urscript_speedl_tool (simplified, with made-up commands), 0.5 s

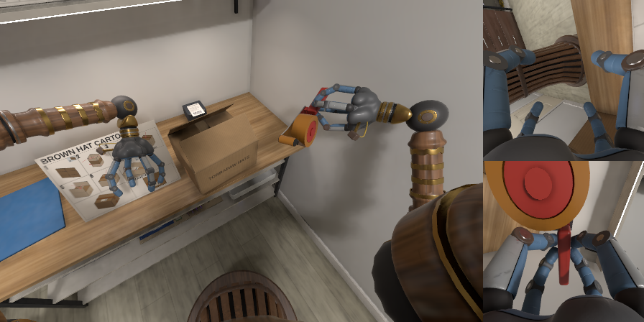R 267 393 558, -77 29 57, 14 -80 59, 24, tips 0 -23 176, 21 5 176, 5 21 176, -18 -5 176. L -377 605 366, 12 74 -66, -79 47 39, 129, tips 0 74 179, 75 0 179, 0 -75 178, -75 0 178. Base. Camera 779, 0 78 62, 100 0 0

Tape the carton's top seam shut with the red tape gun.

right: speedl(in_tool([-0.006, 0.051, 0.052, -0.09, -0.03, -0.23]), a=5)
right: rq_move(244)
right: set_thumb([0.000, 0.000, 0.000])
right: set_index([0.000, 0.000, 0.000])
right: set_middle([0.000, 0.000, 0.000])
right: set_ring([0.000, 0.000, 0.000])
left: speedl(in_tool([-0.011, -0.030, -0.049, -0.09, -0.09, -0.07]), a=5)
left: rq_move(52)
left: set_thumb([0.000, 0.029, 0.000])
left: set_index([0.026, 0.000, 0.000])
left: set_middle([0.000, -0.026, 0.000])
left: set_ring([-0.026, 0.000, 0.000])
set_base([0.000, 0.000, 0.000])
